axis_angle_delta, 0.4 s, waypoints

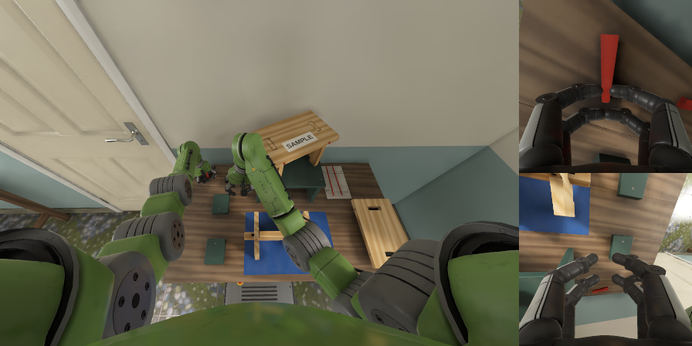R 433 80 224, 0 21 -98, -13 97 21, 19, tips 18 -18 146, 18 17 146, -18 17 146, -18 -17 146. L 628 280 -2, 6 -10 -99, 46 -88 12, 7, tips 18 12 130, 18 -11 130, -18 -6 128, -18 6 128. Base. Camera 105 0 833, 55 -1 -83, -1 -100 0

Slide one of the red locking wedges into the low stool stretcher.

right position: 0.9 4.7 0.1; rotation: -1.00 -0.01 0.04 11.1; gripper: 1.9; thumb: 0.0 0.0 0.0; index: 0.0 0.0 0.0; middle: 0.0 0.1 0.0; ring: 0.0 0.0 0.0
left position: -1.2 -0.8 4.6; rotation: -0.32 -0.71 -0.63 7.5; gripper: 0.0; thumb: 0.0 -0.6 -0.3; index: 0.0 0.9 -0.5; middle: 0.0 0.5 -0.3; ring: 0.0 -0.5 -0.3
base: 0.0 0.0 0.0
